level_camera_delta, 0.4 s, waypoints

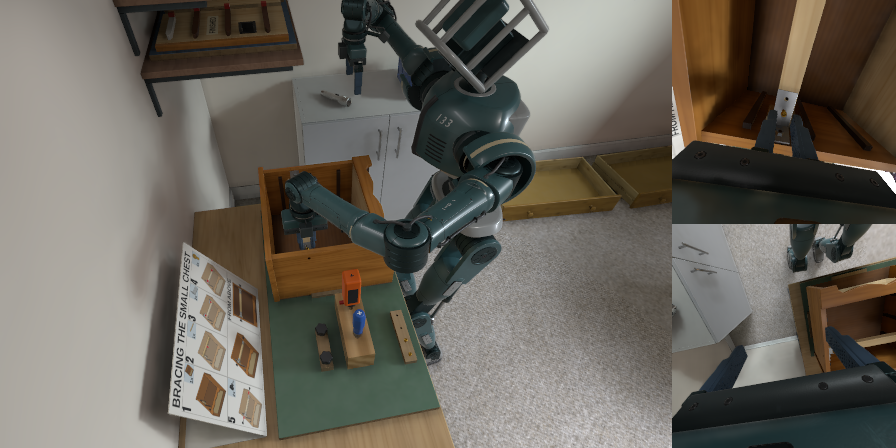R 52 633 1154, 1 100 0, 18 0 -98, 110. L -81 860 699, 1 100 1, 98 -1 18, 20. Base. Camera 1850, 0 75 67, 100 0 0

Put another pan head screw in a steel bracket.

R500500500 L549451491500500500500 B500500500
